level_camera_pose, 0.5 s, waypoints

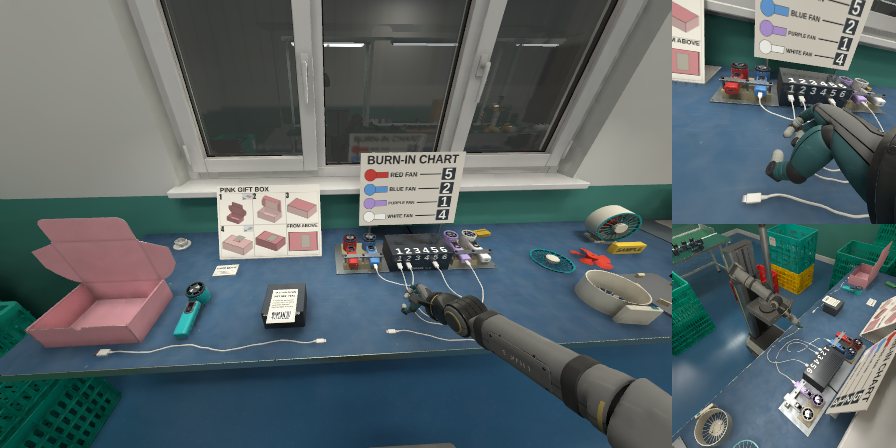R 191 527 423, -51 82 25, 40 -2 91, 12, tips 14 22 91, 14 57 91, 5 36 62. Base. Camera 618, 0 53 85, 100 0 0
R548632356449582525540498591012t500500500i500500500m500500500 B500500500

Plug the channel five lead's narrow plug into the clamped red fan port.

R554645348443582496492499600013
